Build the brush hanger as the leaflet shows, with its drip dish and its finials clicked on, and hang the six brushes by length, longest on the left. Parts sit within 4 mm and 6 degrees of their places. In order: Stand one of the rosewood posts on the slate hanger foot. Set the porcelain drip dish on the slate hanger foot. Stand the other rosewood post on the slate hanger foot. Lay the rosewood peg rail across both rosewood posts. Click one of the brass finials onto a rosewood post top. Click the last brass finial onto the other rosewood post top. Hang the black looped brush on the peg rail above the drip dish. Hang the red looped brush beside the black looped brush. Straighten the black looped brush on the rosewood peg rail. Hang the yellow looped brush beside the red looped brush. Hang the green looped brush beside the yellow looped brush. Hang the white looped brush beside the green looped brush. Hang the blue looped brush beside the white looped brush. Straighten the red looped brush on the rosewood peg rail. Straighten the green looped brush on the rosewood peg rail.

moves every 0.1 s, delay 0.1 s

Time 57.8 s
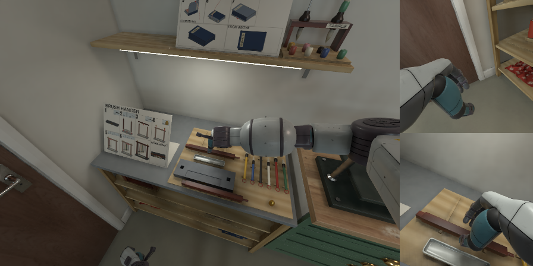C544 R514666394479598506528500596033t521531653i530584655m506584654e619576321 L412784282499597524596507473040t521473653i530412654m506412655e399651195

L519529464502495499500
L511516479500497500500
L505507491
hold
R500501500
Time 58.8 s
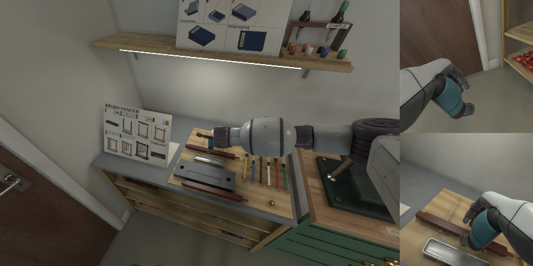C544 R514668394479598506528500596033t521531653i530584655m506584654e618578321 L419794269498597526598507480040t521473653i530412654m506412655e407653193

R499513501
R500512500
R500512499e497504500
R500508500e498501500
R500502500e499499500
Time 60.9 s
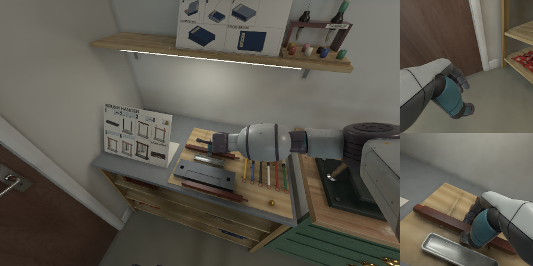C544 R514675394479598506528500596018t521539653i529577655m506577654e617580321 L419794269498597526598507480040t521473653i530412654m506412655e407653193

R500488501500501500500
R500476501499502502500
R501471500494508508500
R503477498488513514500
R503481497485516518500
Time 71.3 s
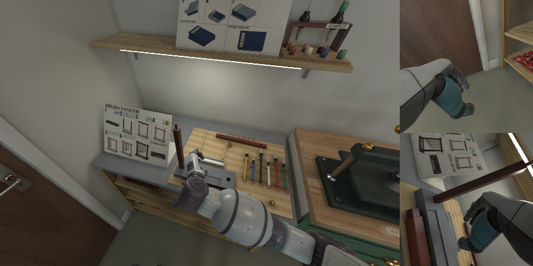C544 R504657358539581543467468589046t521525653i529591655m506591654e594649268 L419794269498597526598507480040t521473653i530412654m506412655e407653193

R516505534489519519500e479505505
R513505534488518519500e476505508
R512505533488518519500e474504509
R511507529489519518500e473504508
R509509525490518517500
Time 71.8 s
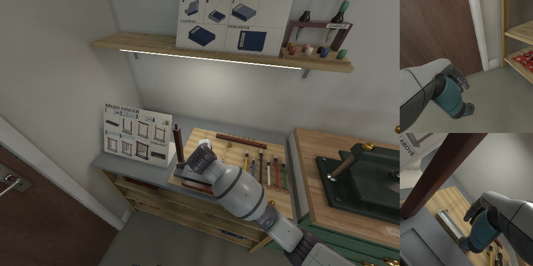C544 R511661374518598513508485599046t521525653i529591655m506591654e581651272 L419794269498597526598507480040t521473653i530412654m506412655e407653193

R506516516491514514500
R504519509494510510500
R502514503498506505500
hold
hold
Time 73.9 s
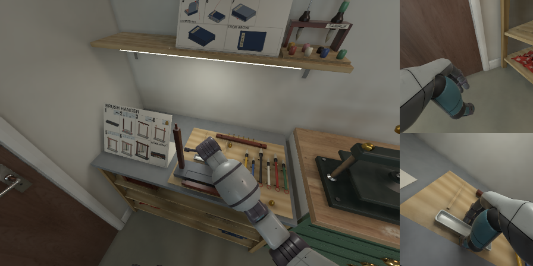C544 R512676381500600500528500596035t521527653i529583655m506583654e575654268 L419794269498597526598507480040t521473653i530412654m506412655e407653193

Rt501515498i500493498m500498499
Rt501519496i500489497m500495498
Rt501516496
Rt501517496i500487497m500494499
hold
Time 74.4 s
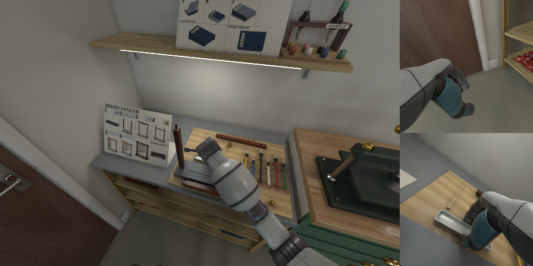C544 R512676381500600500528500596031t521532653i530582655m506583654e575654268 L419794269498597526598507480040t521473653i530412654m506412655e407653193

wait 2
Re505498503
Re518492511
Re529485519
Re533481523
R501500500e533478524
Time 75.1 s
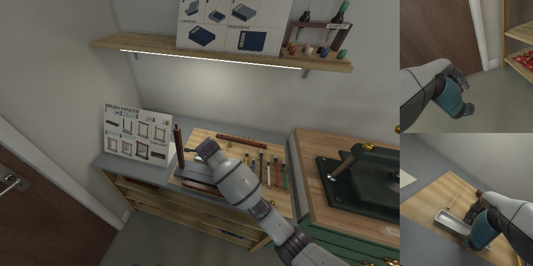C544 R512676381501600501528499596031t521531653i530582655m506583654e584649275 L419794269498597526598507480040t521473653i530412654m506412655e407653193

Re531477525
R501500500e529475525
Re527474525
Re525473525
R501500501e522472525
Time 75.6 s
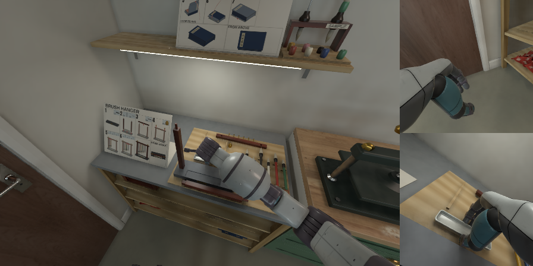C544 R512676381501600501528499596031t521531653i530582655m506583654e599636288 L419794269498597526598507480040t521473653i530412654m506412655e407653193

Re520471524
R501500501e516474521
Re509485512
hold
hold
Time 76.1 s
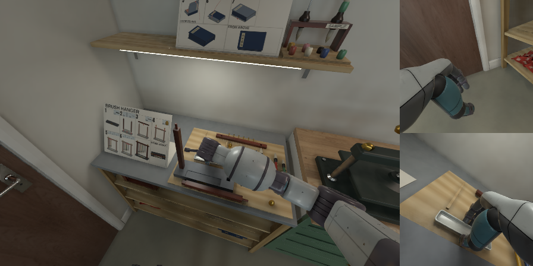C544 R512676381500600500528500596031t521531653i530582655m506583654e605626296 L419794269498597526598507480040t521473653i530412654m506412655e407653193

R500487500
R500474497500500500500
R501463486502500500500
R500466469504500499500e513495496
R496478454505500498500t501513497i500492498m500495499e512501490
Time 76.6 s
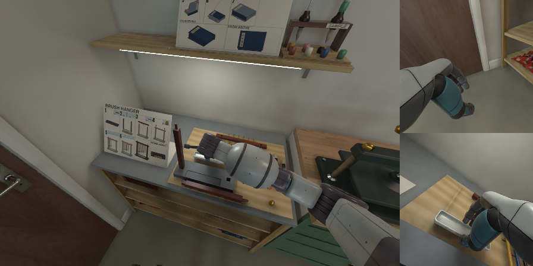C544 R513665377500600502528498596013t522543651i529573652m506579653e608625295 L419794269498597526598507480040t521473653i530412654m506412655e407653193

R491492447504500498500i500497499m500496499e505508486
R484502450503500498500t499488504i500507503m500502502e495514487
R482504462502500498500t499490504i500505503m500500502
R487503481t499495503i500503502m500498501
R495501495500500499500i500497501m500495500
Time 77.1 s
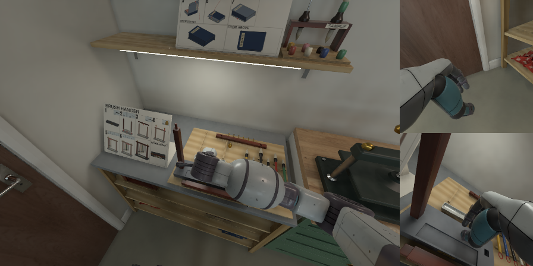C544 R507662355502600510528490595016t521540653i529575654m506577655e607630290 L419794269498597526598507480040t521473653i530412654m506412655e407653193

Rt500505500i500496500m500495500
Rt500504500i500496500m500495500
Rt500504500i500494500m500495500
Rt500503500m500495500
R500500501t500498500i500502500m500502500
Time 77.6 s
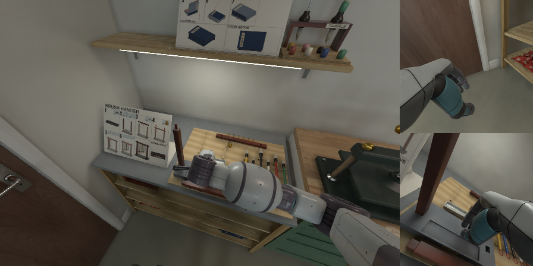C544 R507662354503600509528490595003t522546653i529568655m506569655e607630291 L419794269498597526598507480040t521473653i530412654m506412655e407653193

R503499510499500500500t500494500i500508500m500507500
R506499523498500501500t500490500i500512500m500511500
R511500536496500502500t500489500i500512500m500512500
R514501543495500503500t500489500i500512500m500511500e505487512
R513500545495500502500t500489500i500512500m500511500e503486515
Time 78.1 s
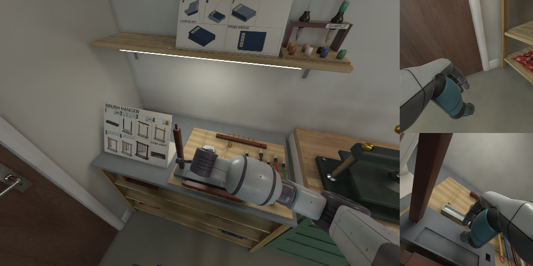C544 R509662365502600505528495596024t521536653i529580655m506580654e608626294 L419794269498597526598507480040t521473653i530412654m506412655e407653193

R509499541497500501500t500491500i500509500m500509500e497489515
R504506530498500501500e495496509
R502516517e496501502
R501515507t500498500i500501500
hold
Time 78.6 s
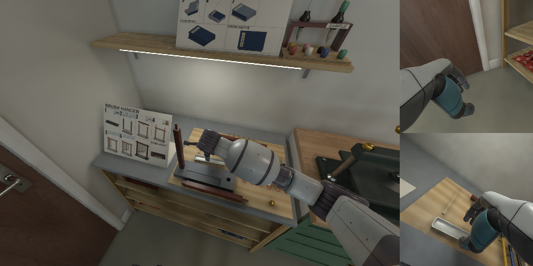C544 R513666380500600499528500596045t521526653i530591655m506591654e606624298 L419794269498597526598507480040t521473653i530412654m506412655e407653193

R500500500
hold
R500501500
R500506500500498500500
R500514499500496500500
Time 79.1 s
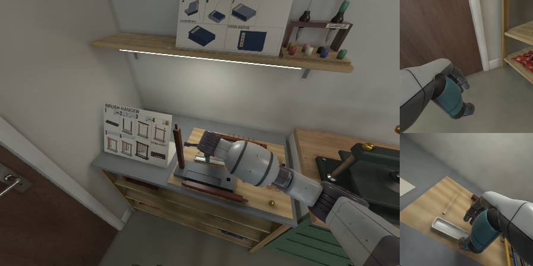C544 R513667380500600500528500596046t521525653i530591655m506591654e606624297 L419794269498597526598507480040t521473653i530412654m506412655e407653193

R501517499500496500500
R501515499
R500513500500499500500
R499513500
R500508500
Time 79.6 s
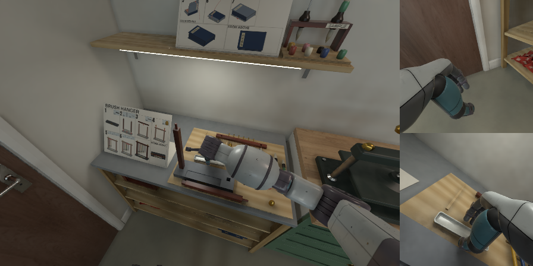C544 R512675380500600500523500597046t521525653i530591655m506591654e606626295 L419794269498597526598507480040t521473653i530412654m506412655e407653193

hold
hold
R500501500t500502501i500497500m500497500
Rt500504500i500495500m500495500
Rt500504500i500495500m500495500
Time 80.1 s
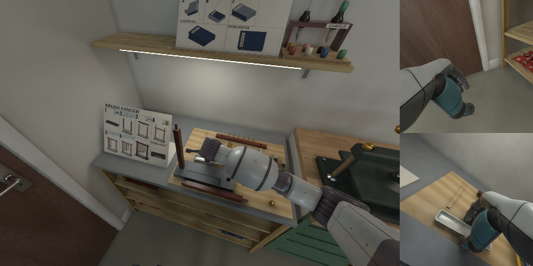C544 R513676380500600500523500597041t522527653i530589655m506589654e606626295 L419794269498597526598507480040t521473653i530412654m506412655e407653193

Rt500505500i500495500m500495500
Ri500495500m500495500
Rt500498500i500495500m500495500
Rt500502500i500498500m500499500
Rt500510498i500495499m500499499
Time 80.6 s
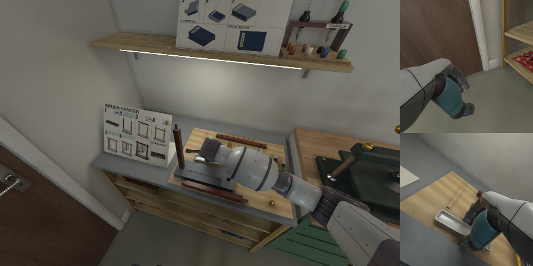C544 R513676380500600500523500597034t522528653i529583655m506583655e606626295 L419794269498597526598507480040t521473653i530412654m506412655e407653193

Rt501518496i500492497m500498498
Rt501519495i500490497m500495498
Rt502518496i500488497m500493498
hold
hold
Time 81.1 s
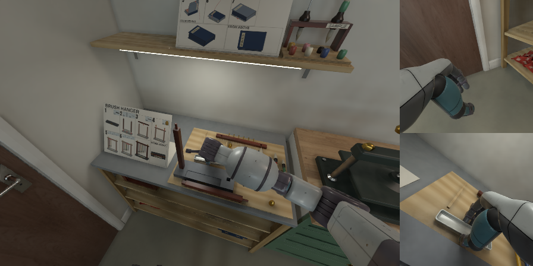C544 R513676380500600500523500597031t521532653i530583655m505583654e606626295 L419794269498597526598507480040t521473653i530412654m506412655e407653193

hold
R500487500e502494505
R500473497e504491507
R500463486502501500500e507492503
R498466469502501500500e508498496
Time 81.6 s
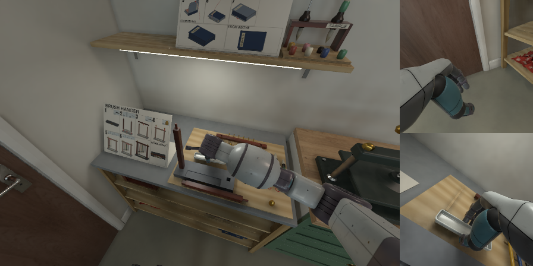C544 R513667378500600501524499597031t522532653i530583655m505583654e608624296 L419794269498597526598507480040t521473653i530412654m506412655e407653193

R493478454503502499500e505505490
R488491447503503498500e499512487
R483502450504503497500e491516488
R479505460504502498500e486516492
R481510472504501498500
